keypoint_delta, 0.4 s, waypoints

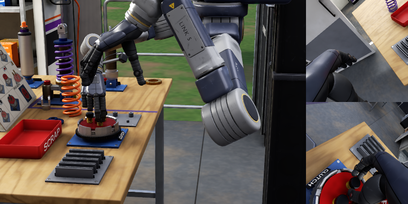R -176 516 1566, 1 100 0, 13 0 -99, 26, tips 15 26 124, 24 67 125, 6 68 125, -10 40 66, -21 39 60. L -86 275 1088, 0 100 0, 99 0 -15, 96, tips 15 12 123, 21 -106 124, 4 -106 125, -13 -107 122, -28 -104 102. Base. Camera 603, 0 29 96, 100 1 0

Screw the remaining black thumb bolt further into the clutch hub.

R500500500517499494482500508t500505500i500497500m500496500r500500500l500500500 L500500500500500499500500499 B500500500
